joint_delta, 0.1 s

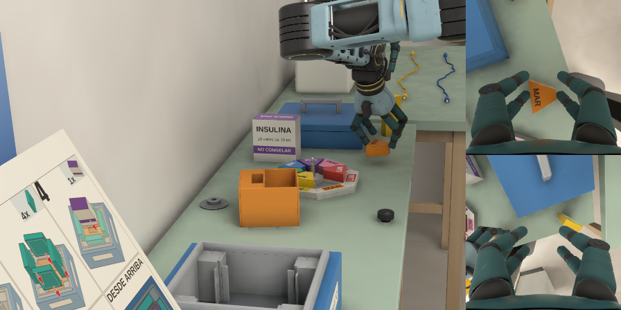R joints 100 36 -104 83 -83 82 -60, 552 -183 182, 4 0 -100, 26 -96 1, 46, tips 19 -31 131, 19 31 131, -19 31 131, -19 -31 131. L joints 80 18 -103 92 -99 49 -89, 456 -73 58, 9 -41 -91, -97 -25 2, 41, tips 19 28 131, 19 -29 131, -19 -30 132, -19 30 131. Torso joints 770. Base. Camera -570 1263 545, 72 -63 -30, -67 -74 -4

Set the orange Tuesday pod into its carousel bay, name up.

R499500500500500499500501t500500500i500500500m500500500r500500500 L525506509517521517503499t500500500i500500500m500500500r500499500 B500500500
